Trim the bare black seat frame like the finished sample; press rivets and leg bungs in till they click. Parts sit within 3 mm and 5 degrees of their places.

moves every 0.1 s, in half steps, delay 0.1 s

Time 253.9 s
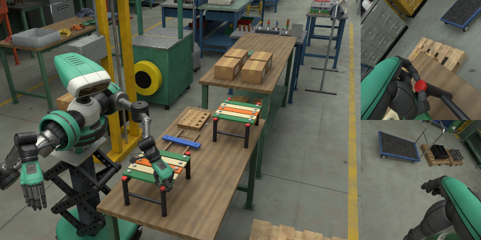C529 R365717506500600500535500406096t515488623i521606624m504606625r487607622l472604602e305730556 L477756558501600502427500569010t517470606i517434607m507455563r490457556l478458551e445709659

Lt500497499i500503499
Lt500498499i500502499m500501501r500500501l501501501
Lm500501502r500501502l501501502
Lm500501503
L500498500t500498500i500501500m500500501r500500501l500500501
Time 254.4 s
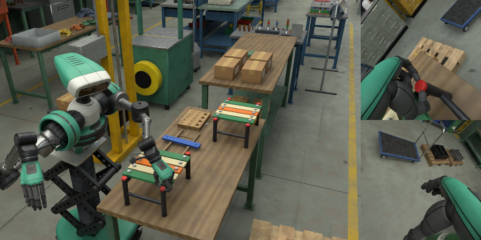C529 R364717506500600500535500406096t515488623i521606624m504606625r487607622l472604602e305730556 L477756558501600502427500569010t518470606i517434607m507456565r490458558l479459553e445709659

Lt500499500i500500501m500499498r500499499l500500499
L500496500t500501500i500499500
Lt500502500i500498500
L500486500t500503500i500498500r500500499l500499499
L500468500t500503500i500497500
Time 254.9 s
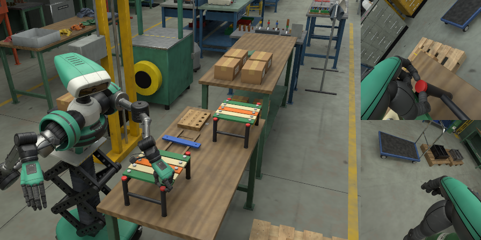C529 R365717506500600500535500406096t515488623i521606624m504606625r487607622l472604602e305730556 L477754558501600502427500569014t517472607i517432607m507455563r490457557l478459552e445708659

L500458500498500501500t499505500i499497500m500501503r500501502l500500502
L499456503497500502500m500501507r500500503l500500503
L499468503m500502507r500501504l501502505
Li500499500m500500506l500501502
L500496500m500500504r500503504l501502504
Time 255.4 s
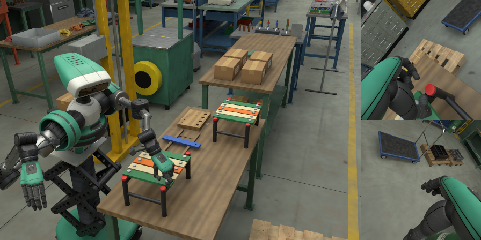C529 R365717506500600500535500406096t515488623i521606624m504606625r487607622l472604602e305730556 L477746558500600500427500569019t517477607i517429607m507457571r490458561l478460556e445705659

Lm500500503r500502504
hold
L500500500m500500501r500500502l500500502
hold
Lt513494503i499492504m499499506r500500502
Lt537476500i500471510m498490531r499500516l501502505
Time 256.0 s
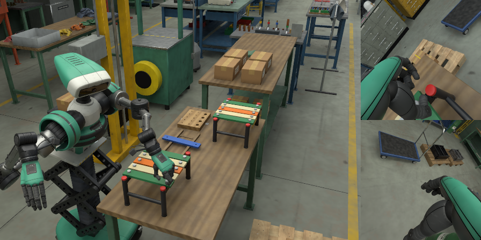C529 R365717506500600500535500406096t515488623i521606624m504606625r487607622l472604602e305730556 L477746558500600500427500569020t519477608i517427608m506457575r490460566l479461559e445705659

Lt548456490i504445501m497448551r496474548l497493528
Lt537442475i508444489m498404531r492423548l486459544
Lt508441466i508460481m500405499r493402518l479423524
Lt491459474i507484489m501443480r496423488l483429501
Lt490480486l496455483
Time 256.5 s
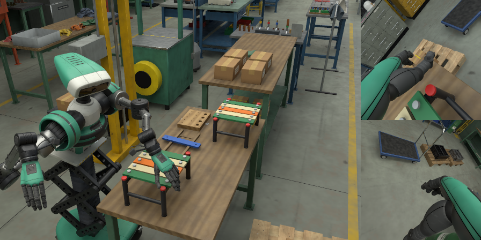C529 R365717506500600500535500406096t515488623i521606624m504606625r487607622l472604602e305730556 L477746558500600500427500569031t565404578i524360600m504355610r482368609l460394599e445705659

Lt495497499i498510510m500500499r500490491
Lt497514510i491538525m499542518r501520512l501502502
Lt488529514i491570526m500589503r504571513l506537515
Lt476541509i496578514m502594466r507596480l514573499
Lt468543496i499552502m503560454r506574453l516571468
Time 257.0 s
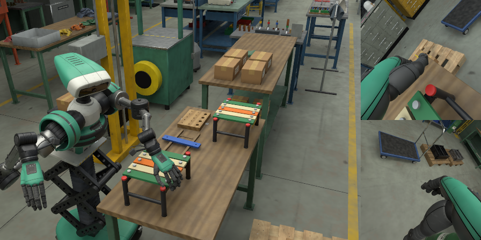C529 R365717506500600500535500406096t515488623i521606624m504606625r487607622l472604602e305730556 L477746558500600500427500569000t547424588i517424629m504438611r486430615l471420603e445705659

Lr504531453l507542457
Li499507498m501503490l504510472
Lt494505498i500504499m500501494r500500492l503500491
L500500500500502500500t498502499i501504499m500500495l501499497
L499508503500512500500t498502499
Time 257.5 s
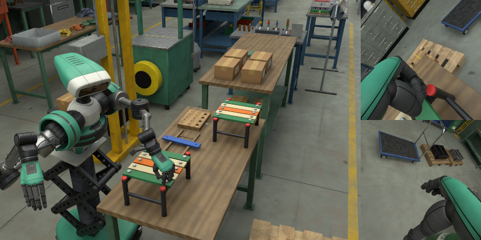C529 R365717506500600500535500406096t515488623i521606624m504606625r487607622l472604602e305730556 L477746558500600500428500569000t523455581i517450625m506457576r490460567l477462561e445705659

L501516504498522501500
L501522504498520501500t498501499
L501524504500512500500e511508512
L497524502
L497532502
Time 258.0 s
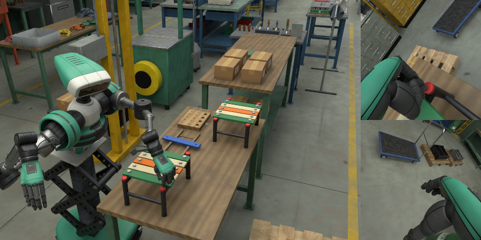C529 R364717507500600500535500406096t515488623i521606624m504606625r487607622l472604602e305730556 L477749559501600499438502578000t521456580i518452625m506457575r490460566l478461560e448707663

L498534501
Li500501500
hold
Li499500500
L497528502
L498506504
